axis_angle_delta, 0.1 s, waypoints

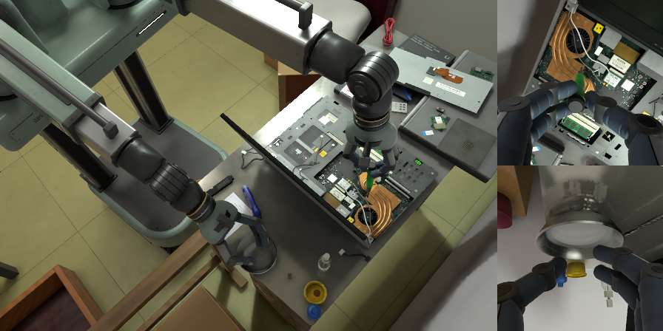R 681 -124 45, 70 10 -71, -15 99 -1, 26, tips 0 -22 146, 12 21 146, -12 21 147. L 786 140 139, 20 -1 -98, -93 -30 -18, 6, tips 0 12 145, 12 -11 146, -12 -13 146. Camera 864 -259 828, -36 32 -87, 78 62 -10

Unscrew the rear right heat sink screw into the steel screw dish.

right gripper: 2.6; thumb: 0.0 0.0 0.0; index: 0.0 0.0 0.0; middle: 0.0 0.0 0.0
left position: -0.4 0.0 -0.4; rotation: -0.20 0.02 0.98 39.8; gripper: 0.0; thumb: 0.0 -1.5 -0.7; index: 0.0 1.0 -0.4; middle: 0.0 1.5 -0.7
